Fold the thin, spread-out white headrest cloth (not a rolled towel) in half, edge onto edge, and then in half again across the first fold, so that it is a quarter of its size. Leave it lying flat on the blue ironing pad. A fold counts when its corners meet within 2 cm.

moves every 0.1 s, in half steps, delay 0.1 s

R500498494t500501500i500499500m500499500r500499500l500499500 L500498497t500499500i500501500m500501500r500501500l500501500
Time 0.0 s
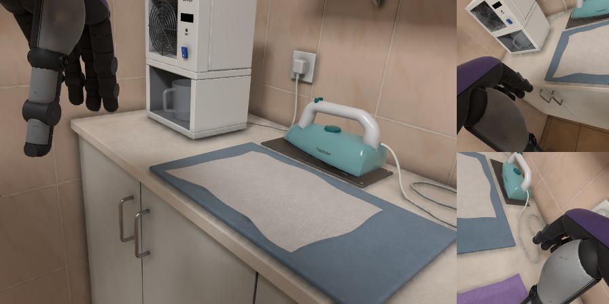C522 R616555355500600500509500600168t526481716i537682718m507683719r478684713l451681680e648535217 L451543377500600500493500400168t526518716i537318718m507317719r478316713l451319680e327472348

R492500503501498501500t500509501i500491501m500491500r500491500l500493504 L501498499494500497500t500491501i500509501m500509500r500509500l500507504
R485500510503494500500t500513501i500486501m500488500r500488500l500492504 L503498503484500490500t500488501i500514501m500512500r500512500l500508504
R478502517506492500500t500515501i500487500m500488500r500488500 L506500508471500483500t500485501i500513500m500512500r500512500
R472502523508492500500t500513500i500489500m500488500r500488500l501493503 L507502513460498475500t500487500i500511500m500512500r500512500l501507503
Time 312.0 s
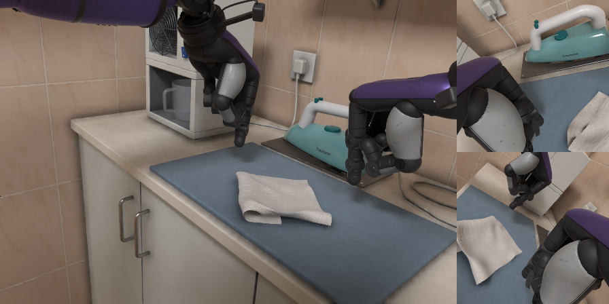C522 R566573408490597522459476588000t537577641i531581717m511576630r483570616l461568605e618441265 L511573449508599486457491410000t536423640i530418717m511424630r482430616l461432605e401499343

R500494497
hold
L496496490
hold
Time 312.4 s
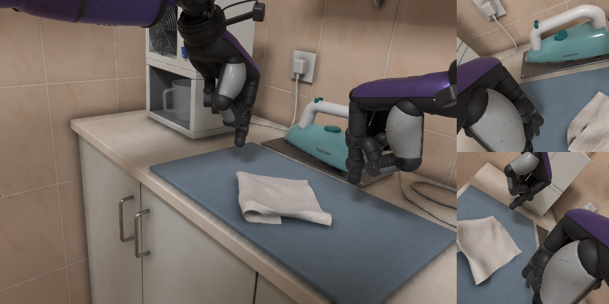C522 R565572408490597522459476588000t537577641i531581717m511576630r483570616l461568605e617440265 L511573449508599486457491410000t536423640i530418717m511424630r482430616l461432605e401499343

hold
R493500507504504504500
R485500519509510508500
R478506531513516513500
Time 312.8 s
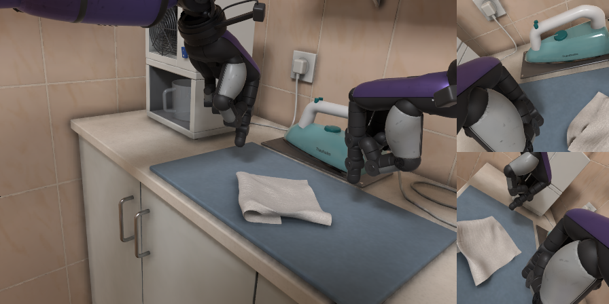C522 R565572409489597523461474588000t537577641i531581717m511576630r483570616l461568605e618442265 L512573449508599486457491410000t536423640i530418717m511424630r482430616l461432605e401499343

R467510543516520515500
R461518549516518515500e546622542
R458522552516514515500e528618558
R461528546513510513500
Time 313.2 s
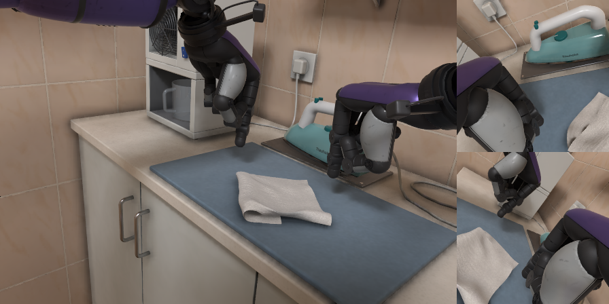C522 R558575419485594532475465590000t537577641i531581717m511576630r483570616l461568605e626457269 L512573450509599486457491410000t536423640i530418717m511424630r482430616l461432605e400499344

R464536535
R475534520
R487528507
R497516500
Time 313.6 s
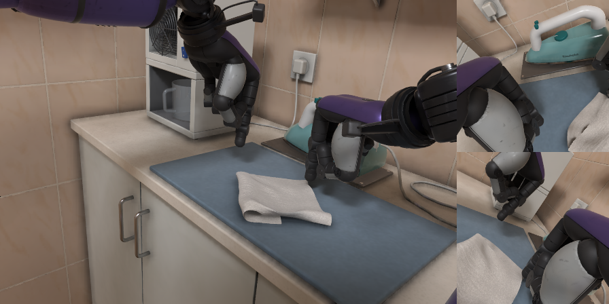C522 R550583427482592536480461590000t537577641i531581717m511576630r483570616l461568605e626469278 L512573450509599486457491410000t536423640i530418717m511424630r482430616l461432605e400499344

hold
hold
hold
hold
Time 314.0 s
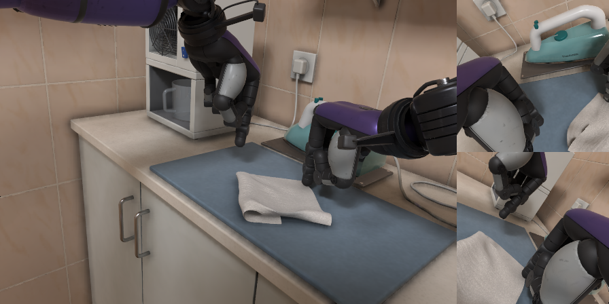C522 R550585428481591537481459589000t537577641i531581717m511576630r483570616l461568605e629474277 L512573450508599486457491410000t536423640i530418717m511424630r482430616l461432605e401499343

hold
hold
R499498499
hold
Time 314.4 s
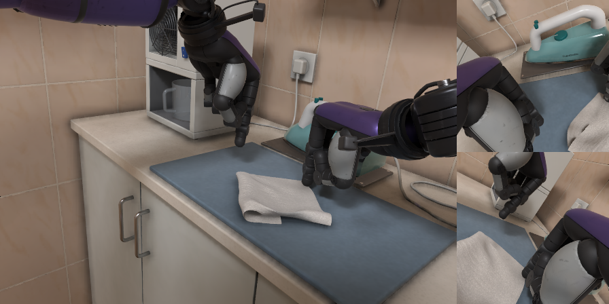C522 R550585428481591538481459589000t537577641i531581717m511576630r483570616l461568605e629475277 L512573450508599486457491410000t536423640i530418717m511424630r482430616l461432605e401499343

hold
R500496497
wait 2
R500498497
R500500497
R500500497
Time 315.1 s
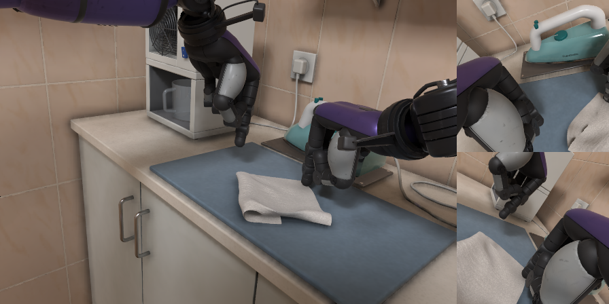C522 R550585428481591538481459589000t537577641i531581717m511576630r483570616l461568605e629475277 L512573450508599486457491410000t536423640i530418717m511424630r482430616l461432605e401499343

R500500497
R500500497
R501500499i499503501
R501500499
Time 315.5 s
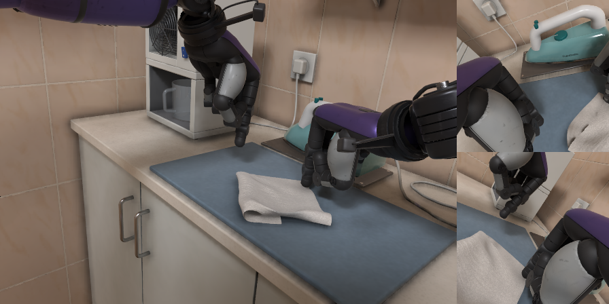C522 R550586428481591538481459589000t537577641i531581717m511576630r483570616l461568605e629475277 L512573450508599486457491410000t536423640i530418717m511424630r482430616l461432605e401499343

Ri499504501
hold
hold
Ri499504501
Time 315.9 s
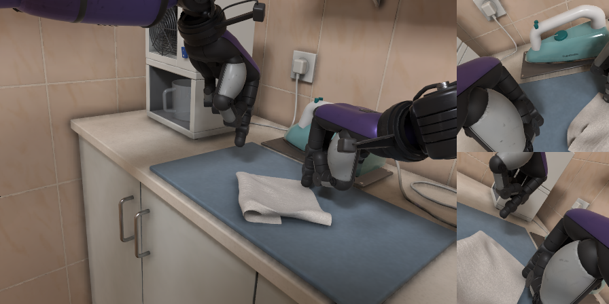C522 R550586428481591538481459589000t537577641i530582717m511576630r483570616l461568605e629476277 L512573450508599486457491410000t536423640i530418717m511424630r482430616l461432605e401499343

R501498501i499505502
R503500506
R504500507
R504498507
R506498506
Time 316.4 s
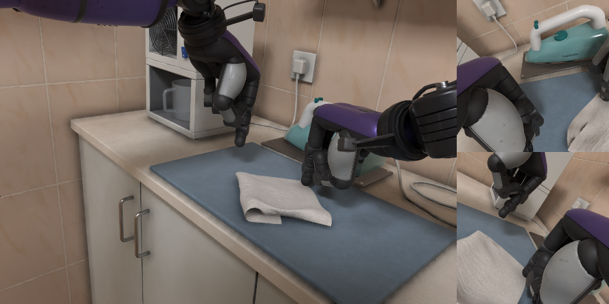C522 R550586429481591537481459589000t537577641i530585718m511576630r483570616l461568605e629476278 L512573450508599486457491410000t536423640i530418717m511424630r482430616l461432605e401499343

R506500506501500499500
R504500507
R503500506i500501500
R503500503
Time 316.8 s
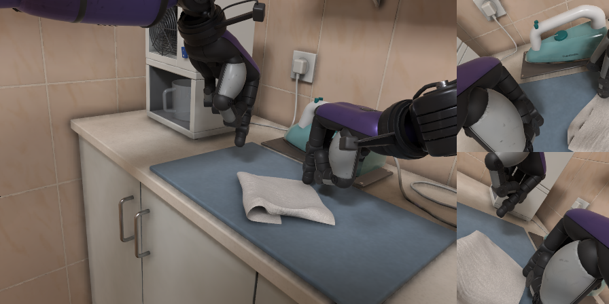C522 R551586431481591538480459589000t537577641i530585718m511576630r483570616l461568605e628476279 L512573449508599486457491410000t536423640i530418717m511424630r482430616l461432605e401499343

Ri500501500
Ri500498500
Ri500497499
Ri500498500
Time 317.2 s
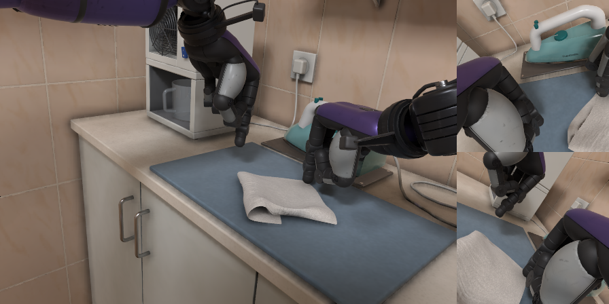C522 R551586432481591538480459589000t537577641i530585718m511576630r483570616l461568605e628476279 L512573449508599486457491410000t536423640i530418717m511424630r482430616l461432605e401499343

Ri499500500
R500488497i500501500
R504468496i500501500
R510450481
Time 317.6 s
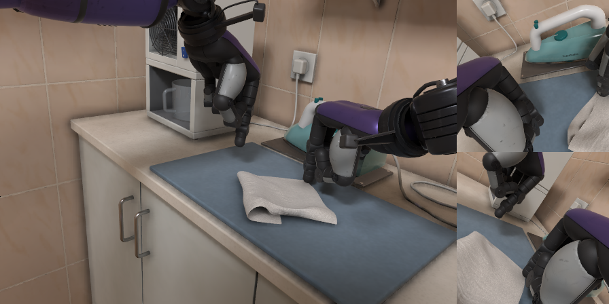C522 R551585432481591538481459589000t537577641i530584718m511576630r483570616l461568605e628476279 L512573450508599486457490410000t536423640i530418717m511424630r482430616l461432605e401499343

R515446453i500497499
R519454429
R521470418
R523484413
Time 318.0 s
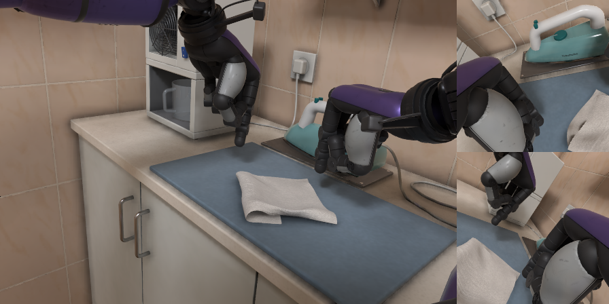C522 R555574421481590540481457588000t537577641i530582717m511576630r483570616l461568605e631469268 L512573449508599485457490410000t536423640i530418717m511424630r482430616l461432605e402499343

R521494412494500500500
R520498413i500500501e504480465
R517502422e501476470
R515504433i500502501e495474482
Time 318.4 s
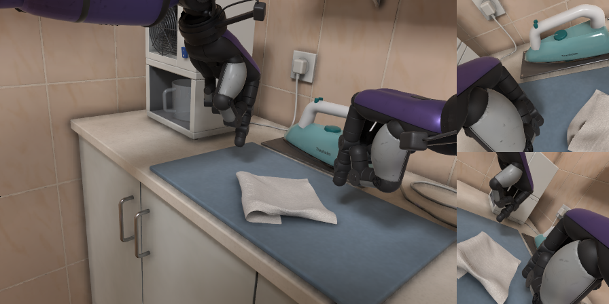C522 R559573403481589541482456588000t537577641i530582717m511576630r483570616l461568605e639471250 L512573449508599485457490410000t536423640i530418717m511424630r482430616l461432605e402499343

R512506447e491468494
R509504462e486468512
R505500480e482468530
Re481466540
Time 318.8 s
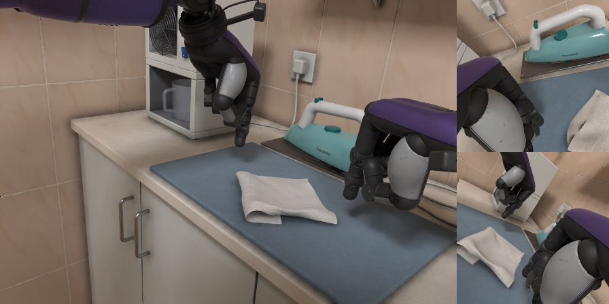C522 R560574393481590540482457588000t537577641i530584718m511576630r483570616l461568605e642472239 L512573449508599485457490410000t536423640i530418717m511424630r482430616l461432605e402499343

hold
hold
hold
hold
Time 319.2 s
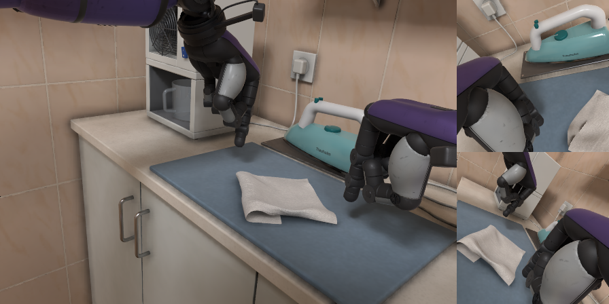C522 R561574393481591538481459589000t537577641i530584718m511576630r483570616l461568605e641469240 L512573450508599486457490410000t536423640i530418717m511424630r482430616l461432605e401499343

R504494496
R506494494
hold
hold
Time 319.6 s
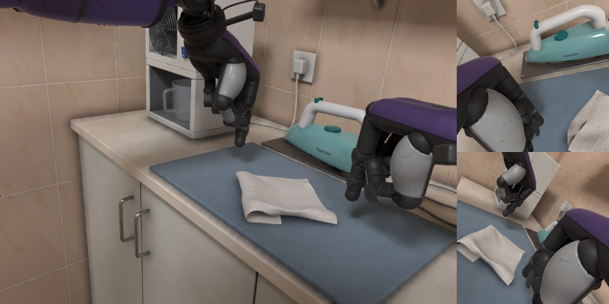C522 R561574393481591538481459589000t537577641i530584718m511576630r483570616l461568605e641468240 L512573450508599486457490410000t536423640i530418717m511424630r482430616l461432605e401499343

hold
L496496493507504496500
L496496493511510491500
L494496494515514490500
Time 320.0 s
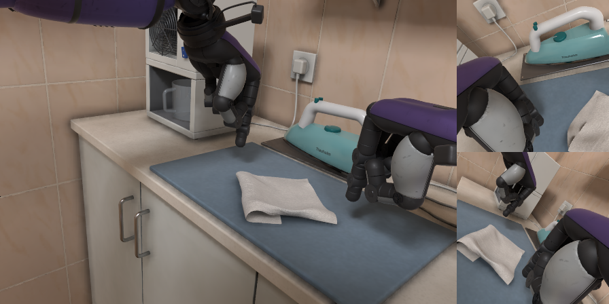C522 R561574392481591538481459589000t537577641i530584718m511576630r483570616l461568605e641468240 L512573450509599489455494411000t536423640i530418717m511424630r482430616l461432605e398499345

L497496494517518486500
R501498496 L501496490520522483500
R500498497 L500498492520522483500
R497498497 L497498492518522484500
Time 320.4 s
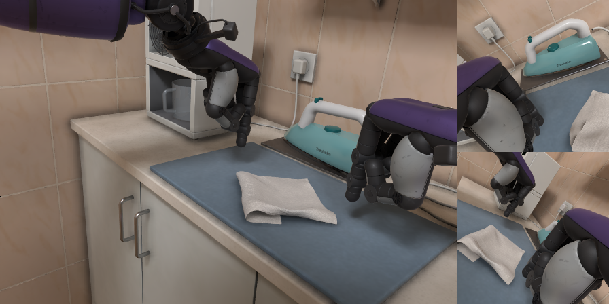C522 R561574392481591538481459589000t537577641i530584718m511576630r483570616l461568605e641468240 L512573450518598502443512419000t536423640i530418717m511424630r482430616l461432605e379500351

L498500490518522484500
R499498496 L501500487518522484500
R497498497 L501500487518522484500
R494502497 L505502483517522483500
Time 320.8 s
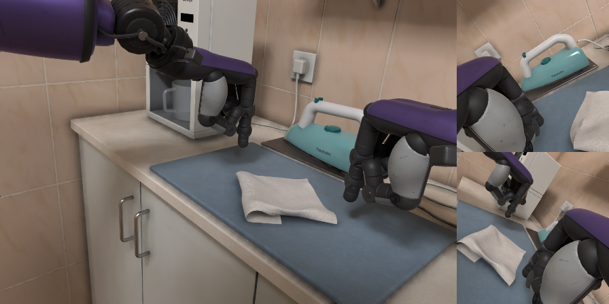C522 R560574393481591538481459589000t537577641i530584718m511576630r483570616l461568605e641468240 L514573449529595514433531432000t536423640i530418717m511424630r482430616l461432605e364504354

R490504499 L507506479517522483500
R483510500 L518514464515518487500
R475516500 L532522447511512489500
R475524498 L539534443506508494500
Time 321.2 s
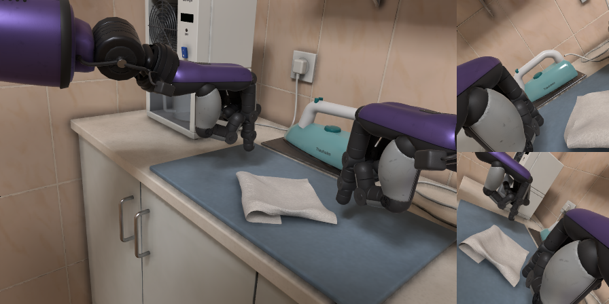C522 R557577393482591537481460589000t537577641i530584718m511576630r483570616l461568605e640469243 L517575445541589521428546448000t536423640i530418717m511424630r482430616l461432605e355513355

R482530496 L532546453
R490530496 L519546469
R497526494 L508538480
R500514494 L500518489499500499500
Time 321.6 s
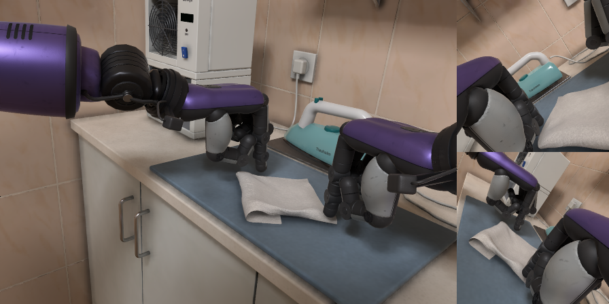C522 R553584393482591537481460590000t537577641i530584718m511576630r483570616l461568605e641474248 L523583438543588522428548450000t536423640i530418717m511424630r482430616l461432605e356522355

hold
hold
L498500493
hold
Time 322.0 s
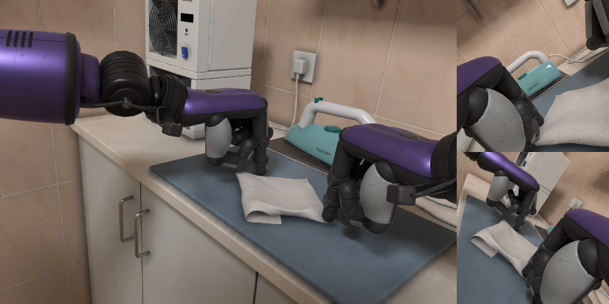C522 R553585393482591538481459589000t537577641i530584718m511576630r483570616l461568605e642478247 L523585437543587522428548450000t536423640i530418717m511424630r482430616l461432605e356525354

hold
hold
R500498500 L498498493
hold
hold
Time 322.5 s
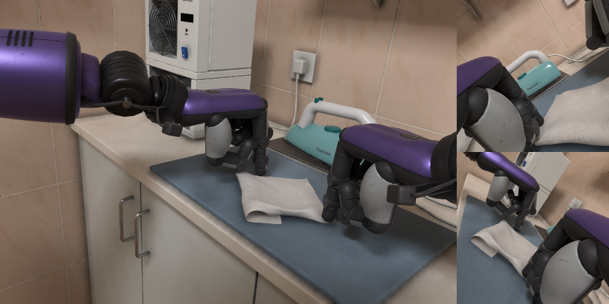C522 R553585393481591538481459589000t537577641i530584718m511576630r483570616l461568605e642478248 L523585437543588522428548450000t536423640i530418717m511424630r482430616l461432605e356524354

hold
hold
R501496496
L498502493
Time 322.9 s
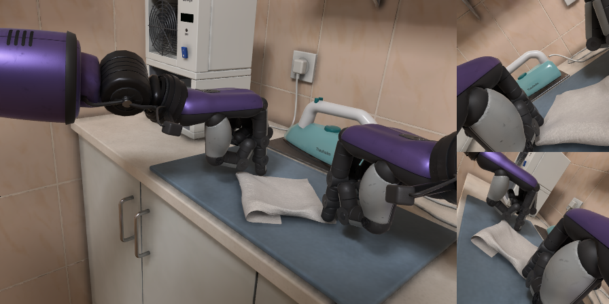C522 R553585393481591538481459589000t537577641i530584718m511576630r483570616l461568605e642478248 L523585438543588522428548450000t536423640i530418717m511424630r482430616l461432605e356524354

R501500496 L500504492
R501502496 L500504492
R503502497 L500504492
R503502497
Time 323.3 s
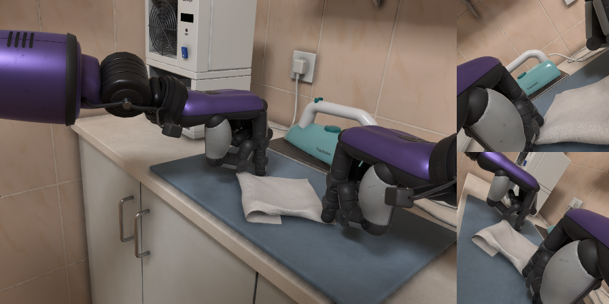C522 R553586393481591538481459589000t537577641i530584718m511576630r483570616l461568605e642479248 L523585438543588522428548450000t536423640i530418717m511424630r482430616l461432605e356525354

R501502496 L498502493
R501504496
Ri499500500
hold
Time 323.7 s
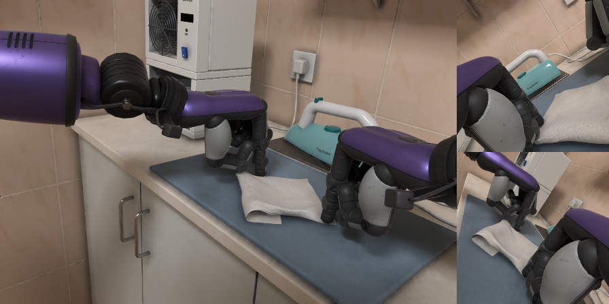C522 R553586393481591538481459589000t537577641i530584718m511576630r483570616l461568605e642479248 L523585438543588522428548450000t536423640i530418717m511424630r482430616l461432605e356525354

Li500497501
hold
R500502497 L498502493i499497501
R493502496 L493502493i499497501
R487502496 L487502493i499497501
R482502496 L484502493
R480502495 L486504492
